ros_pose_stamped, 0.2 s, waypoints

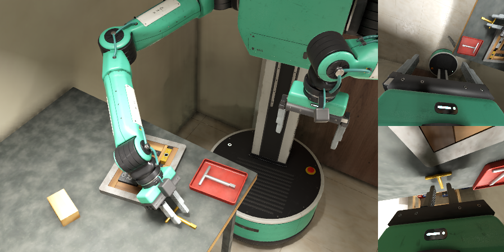R 735 -94 29, 8 64 -77, -99 14 1, 28. L 587 152 297, 0 0 -100, 0 -100 0, 110. Camera 1234 162 929, -64 -29 -71, -41 91 -1
right_pose: {position: {x: 0.7351, y: -0.0942, z: 0.0292}, orientation: {x: -0.616, y: 0.710, z: 0.226, w: 0.256}}
right_gripper: {position: 0.0285}
left_pose: {position: {x: 0.5867, y: 0.1523, z: 0.2974}, orientation: {x: 1.000, y: 0.001, z: -0.001, w: 0.000}}
left_gripper: {position: 0.1100}

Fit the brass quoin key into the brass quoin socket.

right_pose: {position: {x: 0.7355, y: -0.0925, z: 0.0180}, orientation: {x: -0.615, y: 0.710, z: 0.227, w: 0.258}}
left_pose: {position: {x: 0.5866, y: 0.1523, z: 0.2975}, orientation: {x: 1.000, y: 0.001, z: -0.001, w: 0.000}}
